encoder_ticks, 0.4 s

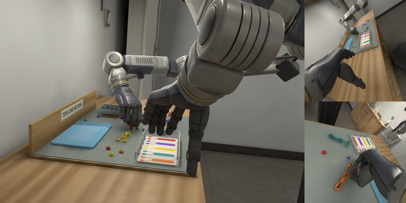R joints 16 65 -62 46 91 -102 -105, 510 -84 20, -2 2 -100, -68 73 3, 0, tips 17 34 106, 19 55 108, 6 44 70, -10 41 62, -22 39 57. L joints 15 107 113 91 -95 -115 -165, 349 393 145, 8 -18 -98, -40 89 -20, 96, tips 15 12 123, 21 -106 124, 4 -106 125, -13 -107 122, -28 -104 102. Torso joints 509. Base. Camera 352 852 313, 10 -97 -21, -99 -11 8
2225,2784,1337,2570,3079,889,852,0,17,34,106,19,55,108,6,44,70,-10,41,62,-22,39,57,2224,3264,3329,3078,963,736,176,96,15,12,123,21,-106,124,4,-106,125,-13,-107,122,-28,-104,102,509,0,0,2048

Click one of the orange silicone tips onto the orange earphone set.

2221,2779,1336,2560,3075,895,842,0,18,43,103,20,48,105,6,44,65,-10,41,58,-21,41,53,2224,3264,3330,3077,963,736,176,96,15,12,123,21,-106,124,4,-106,125,-13,-107,122,-28,-104,102,509,0,0,2048
